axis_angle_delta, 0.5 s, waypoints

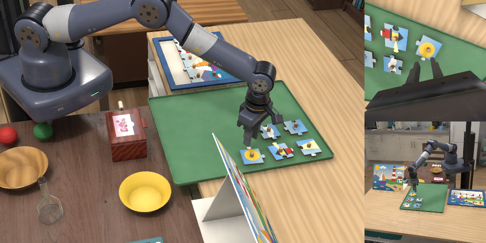R 593 356 62, 0 0 -100, 15 -99 -1, 30. Base. Camera 1191 -486 1011, -55 51 -66, 66 75 3

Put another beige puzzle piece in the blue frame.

position: 2.5 -0.9 -1.3; rotation: -0.11 0.12 -0.99 0.5
base: 0.0 0.0 0.0
